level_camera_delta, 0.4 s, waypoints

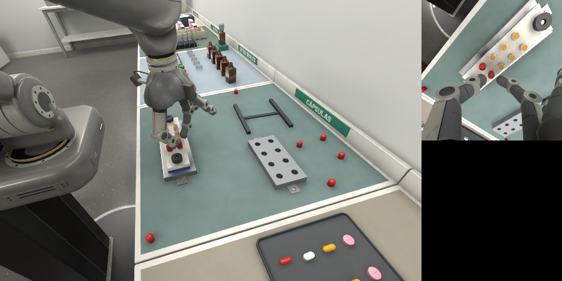R -104 328 408, 0 100 0, 52 0 86, 19, tips 0 -23 176, 30 123 158, 0 20 178, -30 123 158. Base. Camera 407, -4 65 76, 100 6 0

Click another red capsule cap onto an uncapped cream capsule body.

R500502500500500500486t500507500i500502499m500492500r500501499 B500500500
